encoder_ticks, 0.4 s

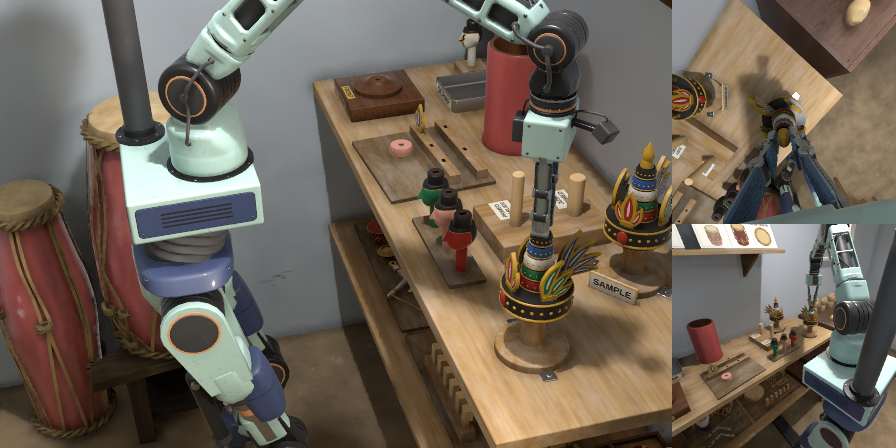R joints 33 38 -10 77 6 66 -8, 481 -364 255, 0 0 -100, -58 -82 0, 20. Torso joints 425. Base. Camera -64 -1462 1045, 17 82 -55, 97 -23 -4
2420,2476,1936,2920,2122,2801,1960,20,425,0,0,2048

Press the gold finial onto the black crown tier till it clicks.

2419,2475,1936,2922,2122,2799,1961,31,425,0,0,2048
